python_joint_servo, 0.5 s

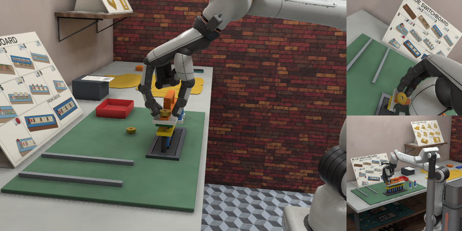R joints -16 -13 98 -37 74 10, 540 103 132, -1 2 -100, 98 -18 -1, 28, tips 22 42 177, 34 91 178, 8 91 178, -14 58 87, -30 56 80. Torso joints 196. Base. Camera 439 895 368, 10 -95 -30, -99 -12 4
arm.servo_j([-0.284, -0.235, 1.717, -0.651, 1.283, 0.177])
arm.gripper.move(0.028)
arm.move_thumb(0.022, 0.042, 0.177)
arm.move_index(0.034, 0.091, 0.178)
arm.move_middle(0.008, 0.091, 0.178)
arm.move_ring(-0.014, 0.058, 0.087)
arm.move_little(-0.030, 0.056, 0.080)
torso.move(0.196)
base.move(0.000, 0.000, 0.000)

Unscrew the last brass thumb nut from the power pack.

arm.servo_j([-0.400, -0.166, 1.655, -0.967, 1.513, 0.552])
arm.move_middle(0.009, 0.092, 0.178)
arm.move_ring(-0.014, 0.058, 0.092)
arm.move_little(-0.030, 0.055, 0.084)
